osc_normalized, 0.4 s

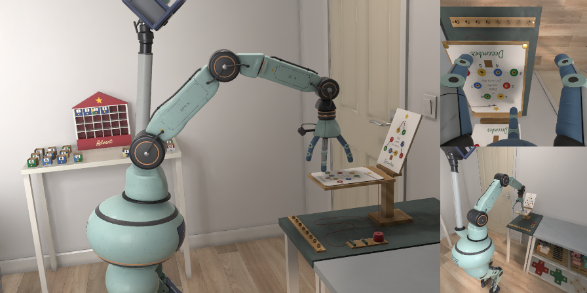R 576 16 1022, -1 0 -100, 35 94 0, 142, tips 0 -82 147, 71 41 147, -71 41 146. Base. Camera 228 -1695 1517, -1 97 -24, 100 -1 -7

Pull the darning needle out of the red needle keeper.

[0.015, -0.114, 0.001, -0.001, 0.000, -0.274, -0.61, 0.000, 0.104, -0.002, -0.108, -0.059, 0.008, 0.112, -0.060, 0.007, 0.000, 0.000, 0.000]
